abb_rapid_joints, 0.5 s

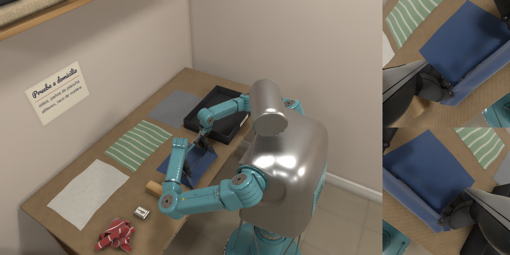R joints 73 29 -73 104 65 -97 70, 431 -97 859, -55 0 -84, 84 0 -55, 0, tips 15 39 125, 21 51 126, 5 49 126. L joints 67 28 -66 104 60 -103 66, 432 101 859, -55 0 -84, -84 0 55, 0, tips 14 -39 125, 21 -50 125, 4 -48 126. Torso joints 266. Base. Camera -122 808 2006, 43 -60 -68, -84 -55 -6
T_ROB_R: MoveAbsJ [73.0,28.9,-73.0,104.0,64.7,-97.4,69.6], vmax, fine, tool0;
T_ROB_R: g_MoveTo 0.0;
T_ROB_R: Set_thumb [15.4,39.5,125.3];
T_ROB_R: Set_index [20.7,51.3,125.7];
T_ROB_R: Set_middle [4.8,48.5,125.6];
T_ROB_L: MoveAbsJ [67.2,27.7,-65.5,104.3,60.2,-102.5,66.4], vmax, fine, tool0;
T_ROB_L: g_MoveTo 0.0;
T_ROB_L: Set_thumb [14.4,-38.9,125.4];
T_ROB_L: Set_index [21.2,-50.0,125.5];
T_ROB_L: Set_middle [3.9,-47.5,125.9];
Set_torso [265.6];
Set_base [0.0,0.0,0.0];

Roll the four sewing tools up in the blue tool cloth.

T_ROB_R: MoveAbsJ [73.0,22.1,-72.2,82.5,75.0,-99.9,57.0], vmax, fine, tool0;
T_ROB_R: Set_thumb [16.1,57.1,118.9];
T_ROB_R: Set_index [19.7,39.1,120.5];
T_ROB_R: Set_middle [5.0,43.2,122.8];
T_ROB_L: MoveAbsJ [70.9,21.9,-68.7,82.5,72.3,-102.3,55.8], vmax, fine, tool0;
T_ROB_L: Set_thumb [16.7,-55.5,119.7];
T_ROB_L: Set_index [19.8,-39.6,121.7];
T_ROB_L: Set_middle [4.7,-42.7,123.4];
Set_base [0.0,0.1,0.0];
